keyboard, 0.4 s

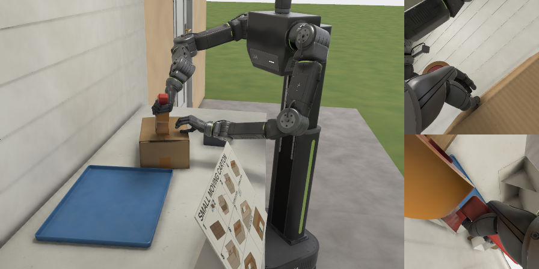R -182 445 1244, -90 31 -32, 43 78 -45, 0, tips 30 50 89, 16 27 65, 5 25 64, -7 22 63, -18 25 64. L -85 591 1433, -83 53 17, 52 85 -10, 16, tips 13 -27 104, 17 -55 105, 3 -55 105, -11 -56 102, -23 -58 92. Base. Camera 746, 1 40 92, 100 -1 0

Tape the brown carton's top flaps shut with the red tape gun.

R> f4 s2 index 0 -1 -1 middle -1 0 0 L> z28 thumb 0 6 -1
